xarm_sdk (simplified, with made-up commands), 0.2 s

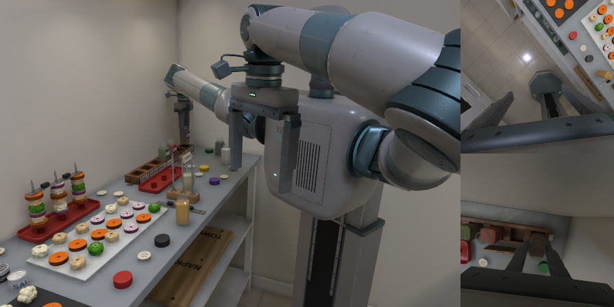R -77 -946 110, 0 0 -100, -85 -53 0, 43. L 349 94 329, 0 0 -100, 0 -100 0, 128. Base. Camera 741 508 563, -58 -75 -32, -79 61 2
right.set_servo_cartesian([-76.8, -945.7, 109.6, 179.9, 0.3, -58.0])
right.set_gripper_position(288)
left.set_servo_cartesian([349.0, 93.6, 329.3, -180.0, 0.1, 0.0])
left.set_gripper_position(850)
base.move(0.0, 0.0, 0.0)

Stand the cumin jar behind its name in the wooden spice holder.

right.set_servo_cartesian([-76.4, -946.6, 108.6, 179.9, 0.0, -58.0])
right.set_gripper_position(233)
left.set_servo_cartesian([349.4, 94.3, 329.1, -180.0, 0.1, 0.0])
